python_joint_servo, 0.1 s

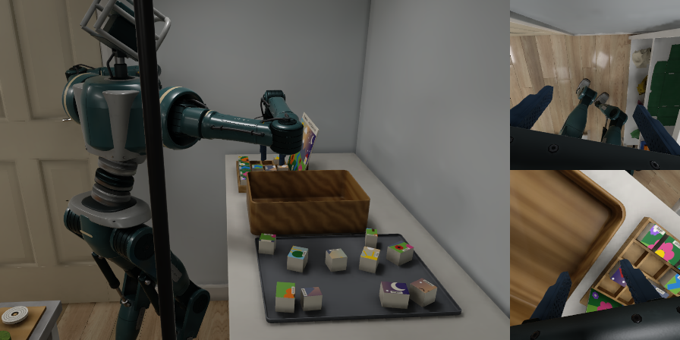R joints 74 77 -68 122 -90 97 -133, 365 -337 152, 0 0 -100, 6 100 0, 68. L joints 101 65 -91 121 -81 95 -99, 379 263 191, 0 -1 -100, 42 -91 0, 110. Torso joints 403. Base. Camera -786 -1079 630, 76 54 -35, 58 -81 1
right.servo_j([1.288, 1.351, -1.181, 2.122, -1.566, 1.697, -2.319])
right.gripper.move(0.068)
left.servo_j([1.768, 1.130, -1.588, 2.105, -1.409, 1.665, -1.725])
left.gripper.move(0.110)
torso.move(0.403)
base.move(0.000, 0.000, 0.000)

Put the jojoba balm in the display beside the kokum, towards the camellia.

right.servo_j([1.252, 1.553, -1.170, 2.177, -1.531, 1.639, -2.305])
